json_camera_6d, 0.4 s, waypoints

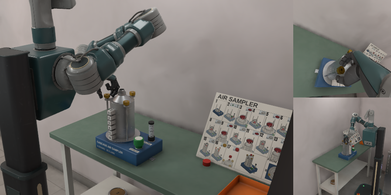R -179 -14 1501, 0 94 35, 87 -18 46, 38, tips 15 20 125, 24 73 125, 7 73 126, -10 40 66, -22 39 60. Base. Camera 772, -1 -94 -35
{"arm": {"position": [-0.179, -0.014, 1.501], "rotation": [-0.494, -0.305, 0.814, 0.870, -0.175, 0.462], "gripper": 0.038, "thumb": [0.015, 0.020, 0.125], "index": [0.024, 0.073, 0.125], "middle": [0.007, 0.073, 0.126], "ring": [-0.010, 0.040, 0.066], "little": [-0.022, 0.039, 0.060]}, "base": [0.000, 0.000, 0.000]}

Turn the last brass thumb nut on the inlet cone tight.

{"arm": {"position": [-0.178, -0.014, 1.500], "rotation": [-0.979, -0.075, 0.190, 0.205, -0.345, 0.916], "gripper": 0.038, "thumb": [0.015, 0.020, 0.124], "index": [0.024, 0.073, 0.125], "middle": [0.007, 0.073, 0.126], "ring": [-0.010, 0.040, 0.066], "little": [-0.021, 0.039, 0.060]}, "base": [0.000, 0.000, 0.000]}
